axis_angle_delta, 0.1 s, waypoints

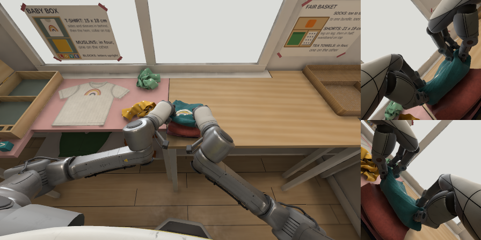R 559 1 958, 51 4 -86, 79 37 49, 1, tips 17 41 135, 26 58 137, 4 58 137, -11 52 132. L 563 116 959, 51 -9 -85, -80 32 -51, 2, tips 16 -38 135, 25 -56 136, 5 -57 137, -12 -51 132. Base. Head 9 52. Camera 129 12 1495, 61 9 -79, 15 -99 0

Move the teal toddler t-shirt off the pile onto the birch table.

right position: 0.5 0.0 1.0; rotation: -0.02 -0.79 0.62 0.7; gripper: 0.0; thumb: 0.6 4.4 -2.6; index: -0.7 -2.8 -1.5; middle: 0.2 -1.8 -1.0; ring: 0.0 0.1 0.0
left position: 0.6 0.0 1.0; rotation: -0.07 -0.99 0.12 0.9; gripper: 0.0; thumb: 0.6 -4.7 -2.7; index: -0.7 2.7 -1.4; middle: 0.0 1.8 -1.0; ring: 0.0 0.0 0.0
base: 0.0 0.0 0.0
head: 0.5 0.1
